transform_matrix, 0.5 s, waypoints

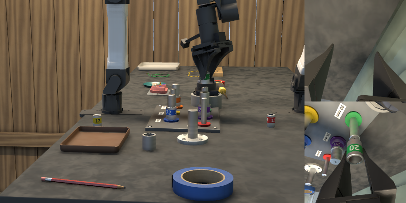R 103 -13 122, 20 16 -97, -64 77 0, 26. L 397 296 112, -1 -1 -100, -3 100 -1, 75. Camera 1617 -162 349, -98 -1 -20, -1 100 0
right matrix: -0.745 -0.637 0.199 0.103 -0.616 0.771 0.162 -0.013 -0.257 -0.002 -0.966 0.122; gripper: 0.026
left matrix: -0.999 -0.030 -0.010 0.397 -0.030 1.000 -0.008 0.296 0.010 -0.008 -1.000 0.112; gripper: 0.075

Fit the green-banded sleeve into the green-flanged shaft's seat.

right matrix: -0.743 -0.639 0.198 0.101 -0.616 0.769 0.169 -0.013 -0.260 0.004 -0.966 0.114; gripper: 0.016
left matrix: -1.000 -0.030 -0.010 0.397 -0.030 1.000 -0.008 0.296 0.011 -0.008 -1.000 0.112
